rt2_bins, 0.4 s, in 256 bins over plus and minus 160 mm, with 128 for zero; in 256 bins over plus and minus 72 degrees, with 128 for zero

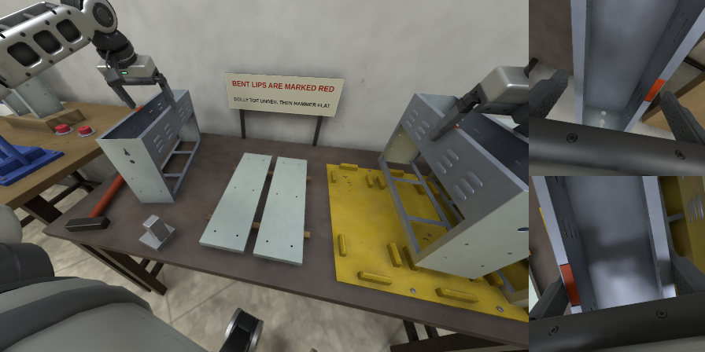R 552 -211 248, 34 5 -94, 15 -99 0, 100. L 470 543 233, 31 14 -94, -42 91 0, 110. Base. Camera 117 33 421, 68 29 -67, 40 -92 0

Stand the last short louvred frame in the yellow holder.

0 123 111 122 128 128 134 47 128 127 104 128 128 128 0 128 128 128
